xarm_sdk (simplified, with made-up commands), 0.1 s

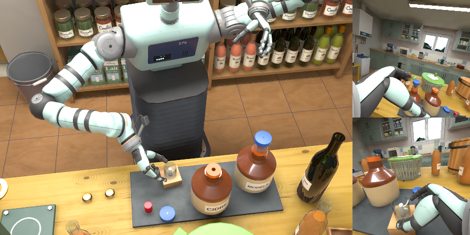R 596 -144 63, 21 75 -63, 96 -28 0, 36, tips 13 6 104, 12 73 105, 5 36 62. L 418 164 344, 47 -74 -49, -88 -46 -15, 81, tips 13 10 103, 18 -89 104, 3 -89 105. Base. Camera 1214 -262 1085, -61 16 -77, 26 97 -1
right.set_servo_cartesian([595.7, -144.0, 62.6, -179.8, -51.3, 73.9])
right.set_gripper_position(377)
right.move_thumb(13.0, 6.1, 104.4)
right.move_index(12.5, 72.5, 105.5)
right.move_middle(5.1, 36.3, 61.9)
left.set_servo_cartesian([418.5, 164.3, 344.1, -163.0, -59.3, -77.2])
left.set_gripper_position(850)
left.move_thumb(12.7, 10.3, 103.3)
left.move_index(17.8, -89.0, 104.3)
left.move_middle(3.4, -89.5, 105.3)
base.move(0.0, 0.0, 0.0)

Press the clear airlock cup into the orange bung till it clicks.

right.set_servo_cartesian([598.7, -132.4, 52.8, -179.8, -51.3, 74.2])
right.set_gripper_position(367)
right.move_thumb(12.9, 7.7, 104.5)
right.move_index(12.5, 71.6, 105.5)
right.move_middle(5.1, 36.3, 62.0)
left.set_servo_cartesian([418.5, 164.4, 344.0, -162.8, -59.3, -77.4])
base.move(0.1, 0.0, 0.0)
